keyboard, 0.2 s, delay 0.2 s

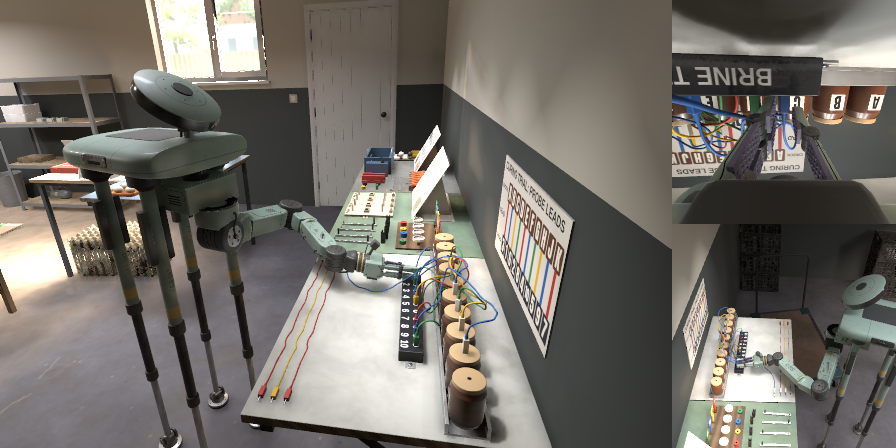R 217 618 1106, 98 15 -11, 11 1 99, 20. Base. Camera 1501, -1 38 93, 100 3 0

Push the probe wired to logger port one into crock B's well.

> a27 r10 w5 q1 j2
